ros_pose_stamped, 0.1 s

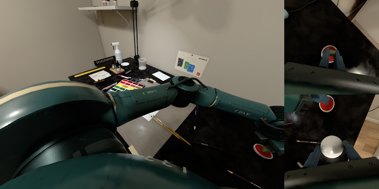R 434 -277 101, 25 15 -96, 52 -86 0, 64. L 572 -203 59, 33 -46 -82, -81 -59 0, 14. Base. Head 46 41. Camera 88 60 476, 52 54 -66, 72 -70 0
right_pose: {position: {x: 0.4339, y: -0.2771, z: 0.1007}, orientation: {x: -0.953, y: -0.265, z: -0.143, w: 0.039}}
right_gripper: {position: 0.0644}
left_pose: {position: {x: 0.5715, y: -0.2030, z: 0.0593}, orientation: {x: 0.852, y: -0.431, z: 0.264, w: 0.135}}
left_gripper: {position: 0.0139}
base: {forward: 0.0000, left: 0.0000, turn_left: 0.000}
head: {pan: 0.800, tilt: 0.722}

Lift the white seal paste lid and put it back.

right_pose: {position: {x: 0.4338, y: -0.2771, z: 0.1008}, orientation: {x: -0.953, y: -0.265, z: -0.143, w: 0.039}}
right_gripper: {position: 0.0546}
left_pose: {position: {x: 0.5715, y: -0.2030, z: 0.0693}, orientation: {x: 0.852, y: -0.431, z: 0.264, w: 0.135}}
left_gripper: {position: 0.0000}
base: {forward: -0.0001, left: 0.0002, turn_left: 0.000}
